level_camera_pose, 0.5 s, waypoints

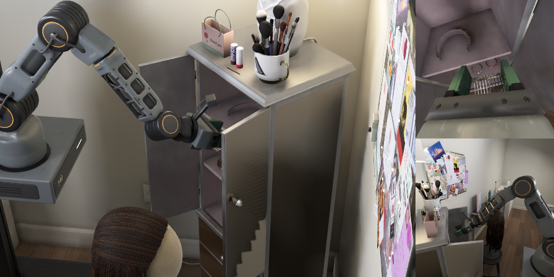R 19 1056 1499, 80 43 41, 45 1 -89, 59. Camera 1127, -1 58 81, 100 2 0
R505764625580543541545501411059

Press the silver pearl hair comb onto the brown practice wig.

R479744613586546521523501403049
